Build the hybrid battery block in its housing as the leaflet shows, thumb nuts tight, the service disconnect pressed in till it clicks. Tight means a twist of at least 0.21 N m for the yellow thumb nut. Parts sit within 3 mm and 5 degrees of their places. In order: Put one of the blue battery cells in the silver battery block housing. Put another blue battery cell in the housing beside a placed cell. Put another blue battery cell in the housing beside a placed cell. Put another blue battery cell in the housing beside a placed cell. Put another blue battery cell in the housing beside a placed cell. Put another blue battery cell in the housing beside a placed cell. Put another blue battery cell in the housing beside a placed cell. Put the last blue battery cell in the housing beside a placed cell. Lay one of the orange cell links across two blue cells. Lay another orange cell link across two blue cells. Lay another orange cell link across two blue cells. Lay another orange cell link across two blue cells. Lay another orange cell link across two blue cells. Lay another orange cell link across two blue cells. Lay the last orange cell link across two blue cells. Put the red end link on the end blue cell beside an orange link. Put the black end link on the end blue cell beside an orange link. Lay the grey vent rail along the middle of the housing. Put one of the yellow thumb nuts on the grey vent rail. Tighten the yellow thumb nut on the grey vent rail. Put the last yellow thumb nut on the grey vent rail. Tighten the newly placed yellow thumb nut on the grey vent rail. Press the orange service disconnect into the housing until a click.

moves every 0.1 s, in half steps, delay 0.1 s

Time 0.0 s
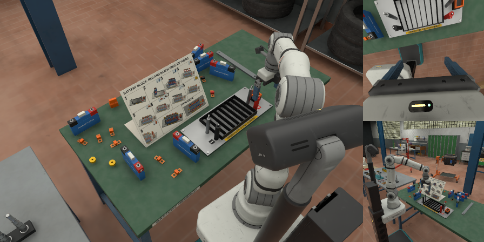C550 R586701455501600500583500556110e570620367

hold
R500494500
R500482500e500482500
R500464500e500464500
R500450500e500452500
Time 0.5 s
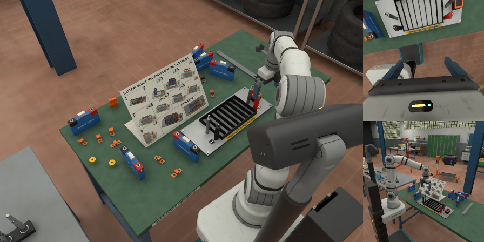C550 R586698455501600500583499556110e570619366

R500444500e500454498
R500446500e500456498
R500454500e500456500
R500458500e500456500
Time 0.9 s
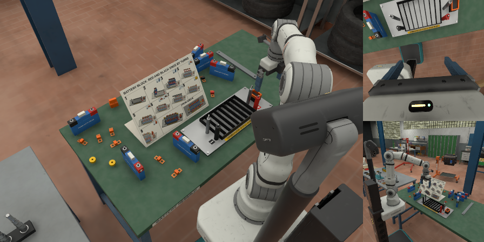C550 R586688455501600500583500556110e570609366

R500464500e500456502
R500476500e501462504
hold
hold
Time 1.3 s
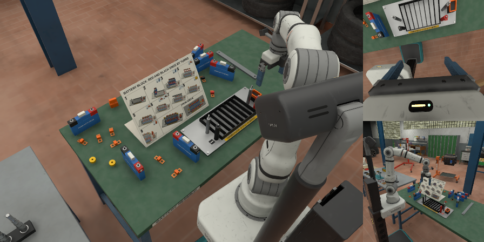C550 R586682455501600500583500556110e570600367

hold
hold
hold
hold
B496500494
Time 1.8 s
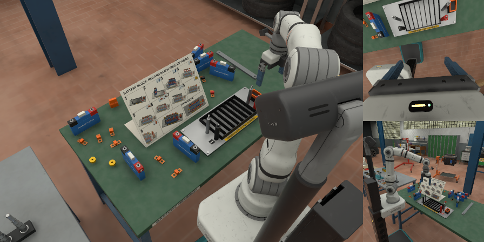C550 R586682455501600500583500556110e570600367

B488500484
B478501470
R505498495 B470501455
R504498497 B462501442
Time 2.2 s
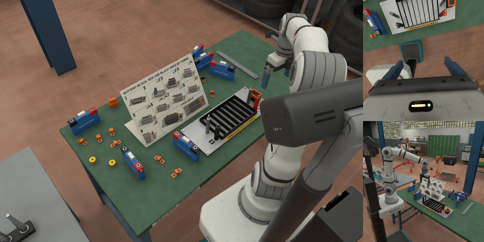C550 R593682450501600500585499553110e573600363

R502500500 B456502429
B450503416
R503498495 B447503408
B446503402
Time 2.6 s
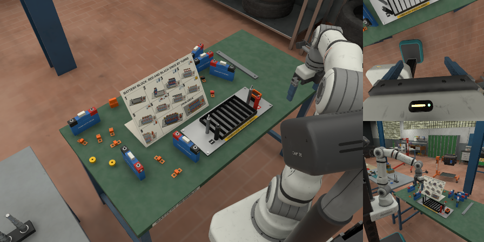C550 R614682431501600500591500542110e583600348

B445505397
B446507399
B451506404
B457506412
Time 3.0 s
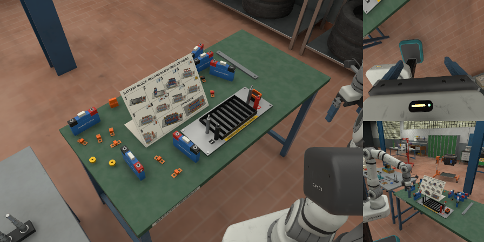C550 R641681403501600500597499524110e594600328

B461509428
R493498495 B469510448
R491496496 B481507465
B489508483
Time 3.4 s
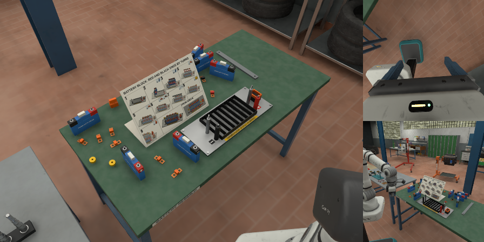C550 R662681378501600501600499505110e602600313

R500502508 B497511499
B506511495
B515511482
B524510462
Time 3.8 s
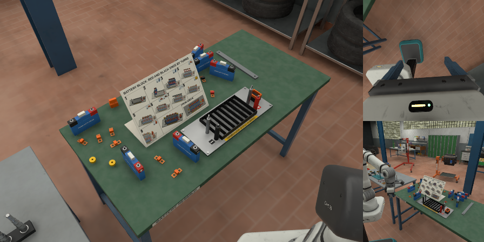C550 R663681379501600500600499505110e603600311

B531508440
R500500500 B538506420
R502500498 B544504404
R504502501 B549502391
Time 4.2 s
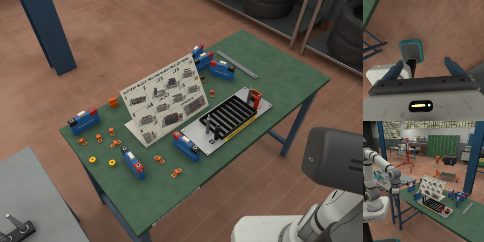C550 R668681388501600500600499499110e603600323

B552500382
R500498498500502500500 B555497375
B555494374
R504502501 B554493376
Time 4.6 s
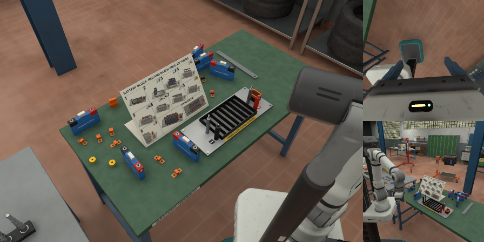C550 R683681396500600500598500480110e608600342

B551492384
B548488401
B541488417
R502502502 B530490435
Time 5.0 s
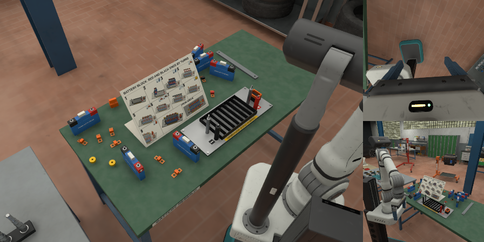C550 R703682394500600499591500458110e617600360

R486492493 B525486465
R498500502500498500500 B516483494
R507504507 B507484506
R494498499 B505484515
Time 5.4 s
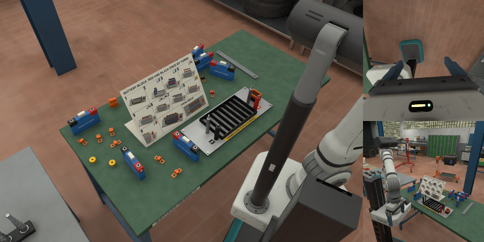C550 R711682391500600499585500448110e622600368

B510484525
B518485537
B525486554
R499500504 B531487571
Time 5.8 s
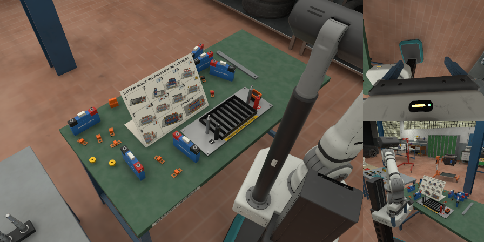C550 R713682397500600500586500449110e625600373

B537489587
R500500502 B543492600
B548494609
R499500504500498500500 B550495615
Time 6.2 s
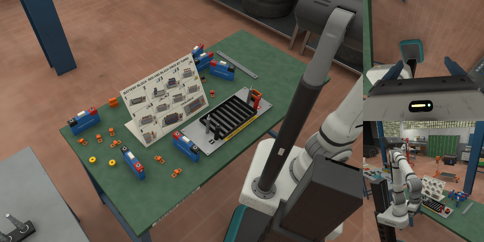C550 R715682423500600499591500458110e630600388

B553498620
B554501624
B553502622
B550504620
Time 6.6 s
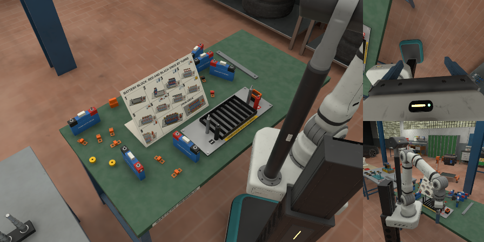C550 R711682460500600499597500476110e635600409

B549508607
B544509594
B535507579
B528509561
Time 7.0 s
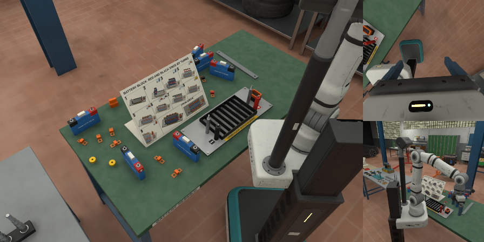C550 R698682496500600499600500498110e635600430

R503498493 B522513531
R493500504500502498500 B514513514
hold
R509500492
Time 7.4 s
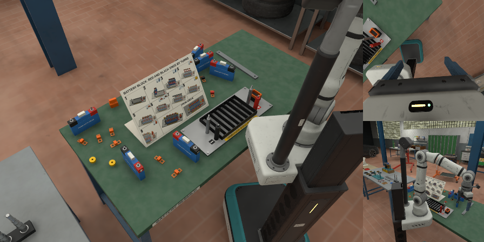C550 R691682510501600499600499508110e634600440

R500498498
hold
hold
hold
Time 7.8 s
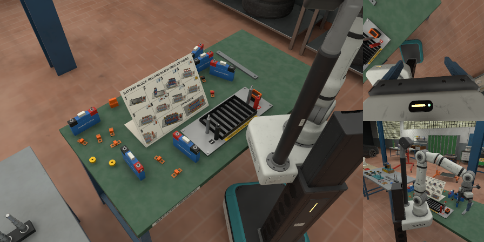C550 R692682510501600500600499507110e634600440

hold
hold
hold
R491504504500498500460 B500500500
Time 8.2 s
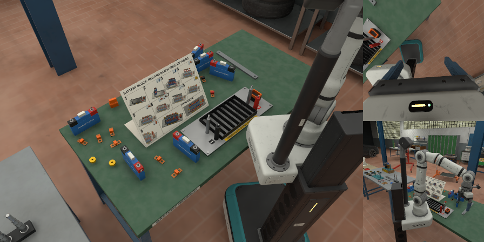C550 R692682509501600500600499507110e634600440

R476510511500496500460
R454520524500490500460
R435530531500486500514
R412540540500480500500
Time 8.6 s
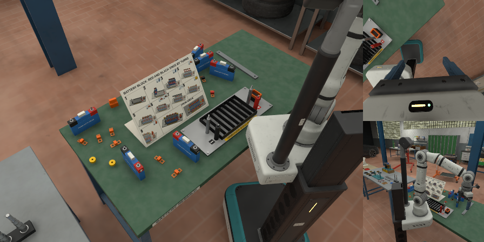C550 R686684513501600499599499512097e633600441

R394548550500478500500
R383554556500474502500
R379556559500474502500
R379556559500474502500
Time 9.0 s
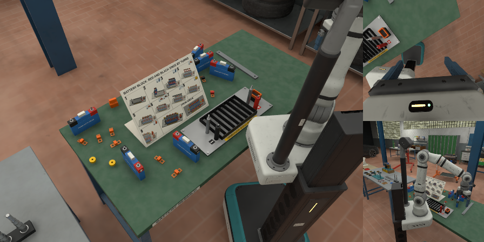C550 R665694523501600499596499528110e633600442

R377558559500474502500
R377558559500472502500
R379556559500472502500
R379556559500474502500
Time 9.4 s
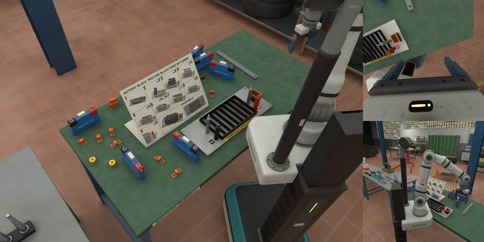C550 R637707536501600499588499547110e631602456

R377556559502474502500
R377558559500474502500
R377556559500474502500
R380556561500474502500
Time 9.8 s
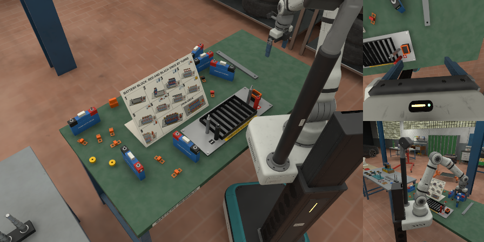C550 R616717546501600499580499560110e626606468

R378556561503472504500
R378558561503472504500
R378558561500474502500
R380558561500474502500
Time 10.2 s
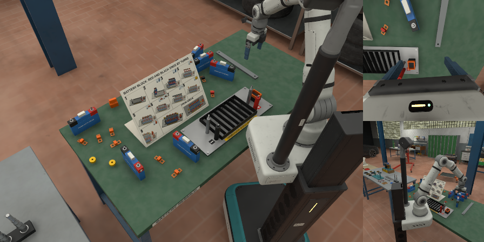C550 R591729558501600500567500574110e615614485

R381556558500474502500
R392550552500476502500
R409542547500480502500
R436530535502486502500
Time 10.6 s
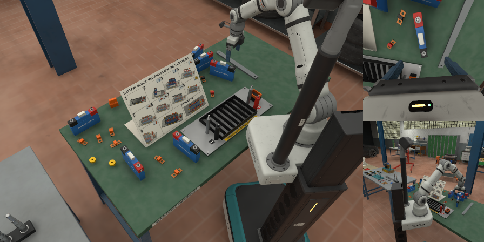C550 R568739569501600499553500585110e602627498

R458520523502490502460
R474510513502494502460
R485506507500498500460
R495502505500500500460
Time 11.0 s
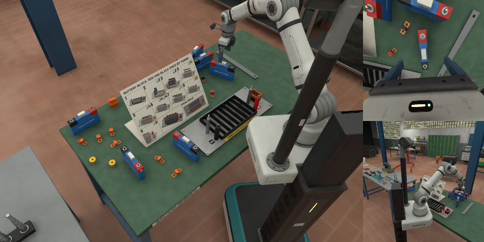C550 R560743574500600500548500588100e595635503

R498502500500500500460
R500500500500500502460
R500500500500500500460
R502500500500500500460
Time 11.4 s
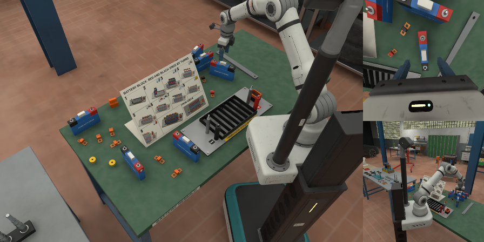C550 R560743574500600500548500588068e595635504

hold
hold
R500498500
hold
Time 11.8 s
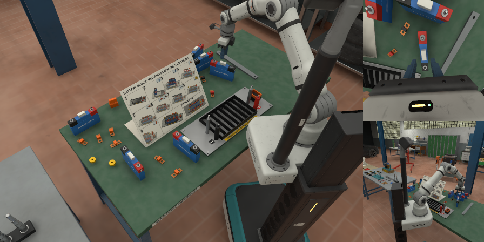C550 R560743574500600500548500588033e595635504

hold
R502510500
R502524500
R502544500
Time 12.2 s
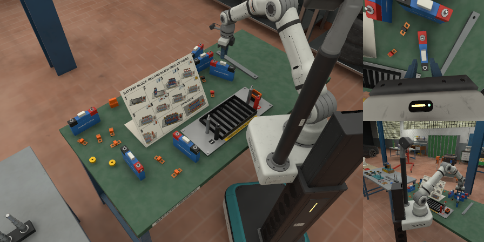C550 R560745574500600500548500588033e595636504

R502552502
R502550500
R502538500
R500524500
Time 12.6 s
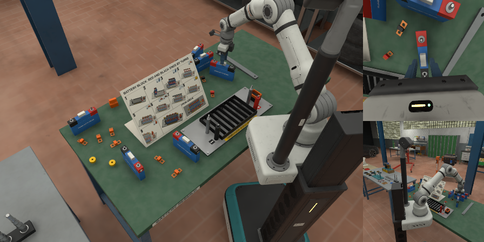C550 R560754574500600500548500588033e594640507

R500514500
R500506500
hold
hold
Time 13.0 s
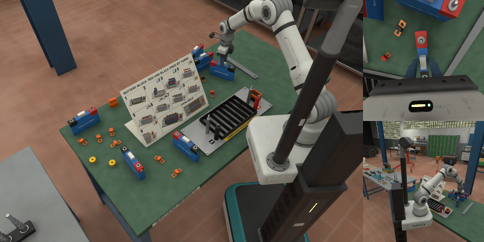C550 R560757574500600500548500588033e593642508

R500498500500500500475
hold
hold
hold
hold
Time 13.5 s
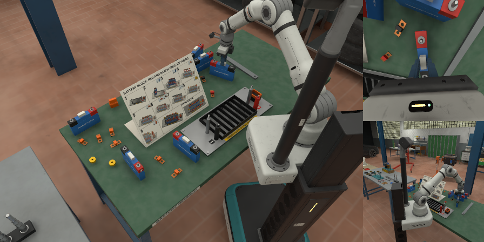C550 R560757574500600500548500588016e593641508

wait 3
R500486500
R501468496
R503442475500504500500
R505428444502506500500
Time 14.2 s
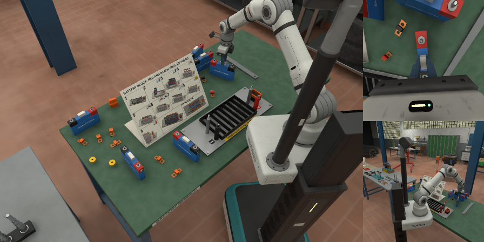C550 R560755574500600499548500588016e594640507

R507426405502510500500
R509438374500512500500
R510452355498514500500
R507464350498514500500
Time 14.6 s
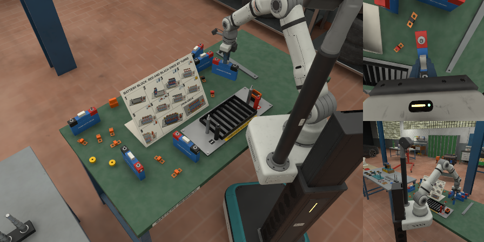C550 R561742557500600501553499585016e597625494

R498470349500514500500
R488474349500514500500
R478478351498516500500
R471482353498516498500
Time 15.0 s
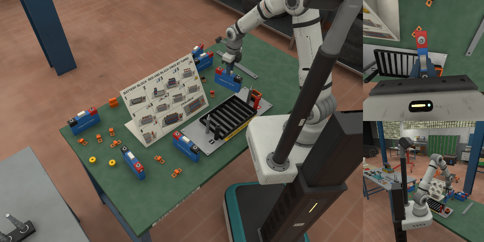C550 R561737528500600501561499579016e601612474

R461484355498514498500
R451488357500514500500
R443492360500514500500
R443500367500514500500
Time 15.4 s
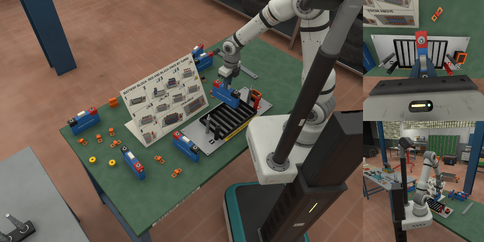C550 R554734498500600500569500572016e602607459

R449514390498512500500
R461530418498510500500
R473538455
R481540477
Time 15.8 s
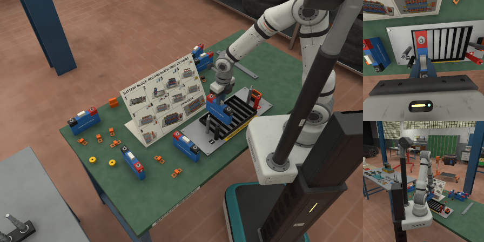C550 R544738476500600500575500566016e597607451

R490528492
R497516496
R500504498
hold
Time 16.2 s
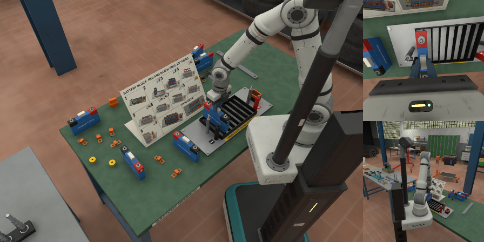C550 R541744473500600500576500565016e590610452

hold
hold
R500496500
R496498499
R493500497
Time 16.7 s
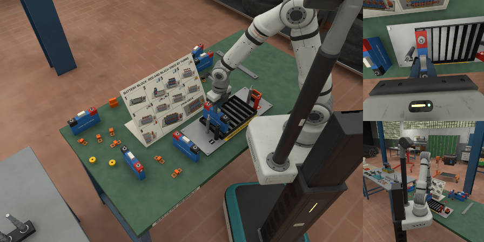C550 R541745473500600500576500565016e590610452

R491502496502500500500
R491502496
R493504497
R496506499500500502500
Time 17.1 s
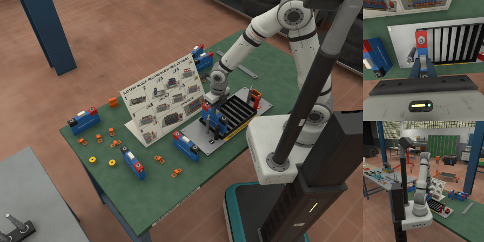C550 R539746472500600501576499565016e588611452

R500508500
R502506500
R502506500
R500508500
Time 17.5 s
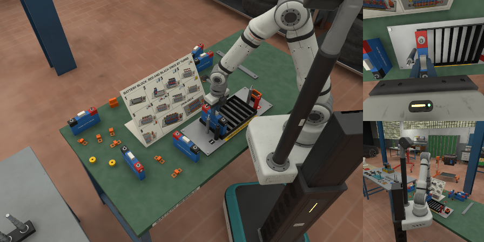C550 R539749472500600501576500565016e586612453

R500508500
R500508500
R500506500
R500508500
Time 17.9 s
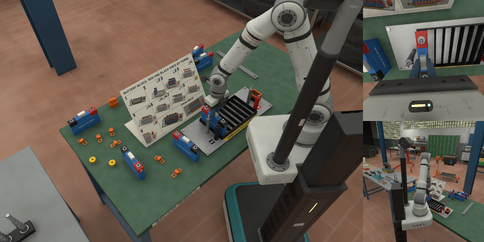C550 R539751472500600501576500565016e584613454

R500508500
R500508500
R500506500
R500504500
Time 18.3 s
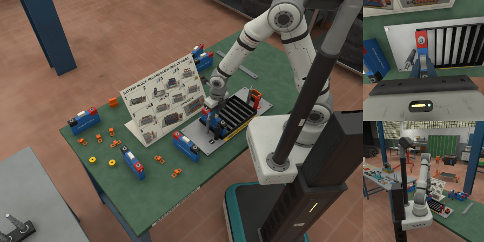C550 R539754472500600501576500565016e582614454

hold
hold
R500496500
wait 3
R500500500500500500515
R500502500500500500508
hold
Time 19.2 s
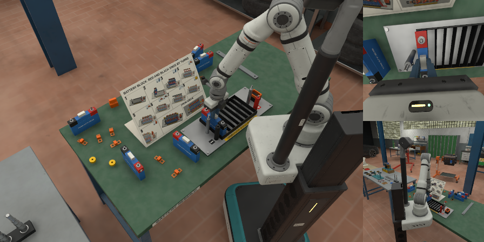C550 R539754472500600501576500565016e582614455

hold
R502500500
hold
hold
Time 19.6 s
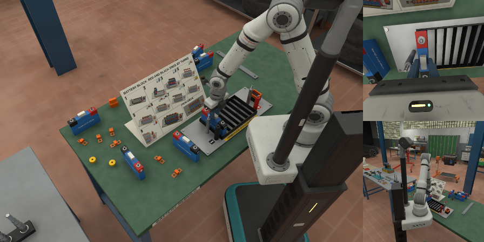C550 R539754472500600501576500565024e581615455

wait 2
R500486500
R500470500
R500442500
R497426496
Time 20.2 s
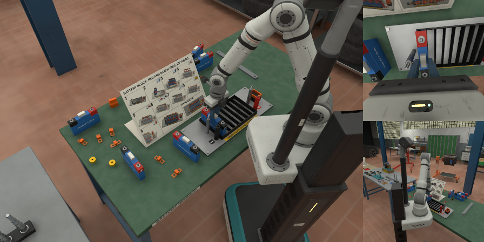C550 R539749472500600501576500565024e586612453

R479430488
R456448476500500500508
R422472456
R394488440
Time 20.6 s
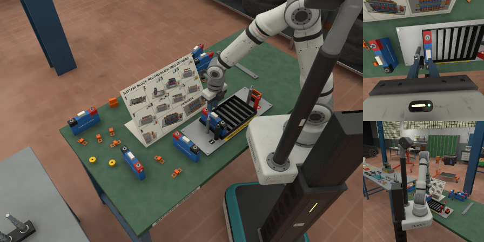C550 R531737467499600501576500565025e590609448

R380502428500502498500
R375510427
R375514427498502500500
R375516427
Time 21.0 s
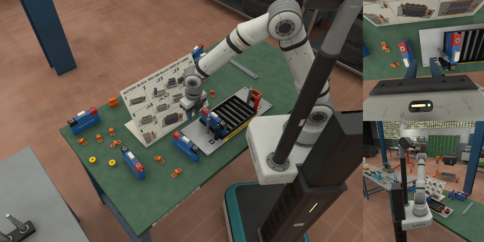C550 R506738453501600501577499564032e574617443

R375518427
R375520427500502502500
R375520427
R375520427498502502500
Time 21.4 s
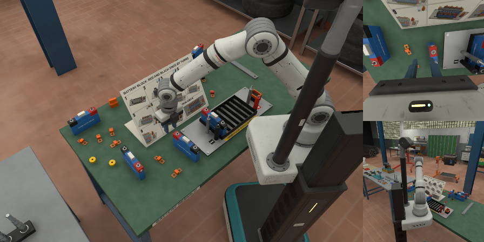C550 R485741440501600501577499563032e562626438

R376520429
R378520431
R387518437
R401516444
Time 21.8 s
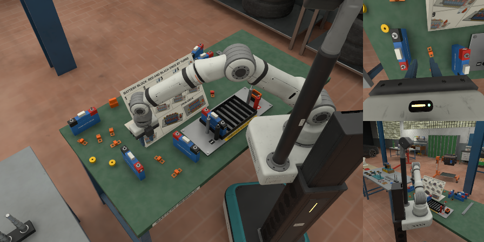C550 R460745426500600501578499563032e546645431

R427512460498502500500
R449510471
R470506484
R482504491500500502500
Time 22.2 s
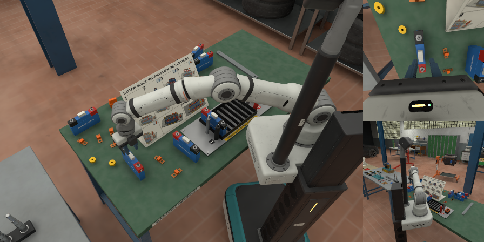C550 R447747418501600500578499562032e537664427

hold
hold
hold
R500514500
R502528500
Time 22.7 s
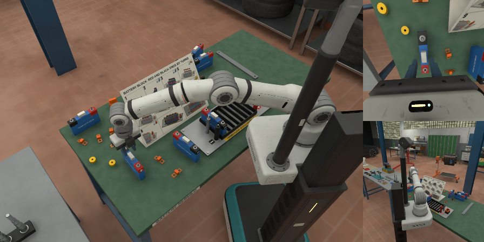C550 R446747417500600500578500562032e536667426

R504540501
R502540502
R502532502
R500520500
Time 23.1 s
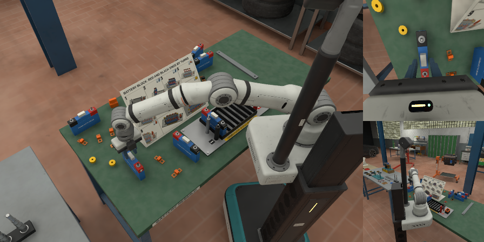C550 R446755417500600500578500562032e535670426

hold
hold
R500500500
R500500500500500500476
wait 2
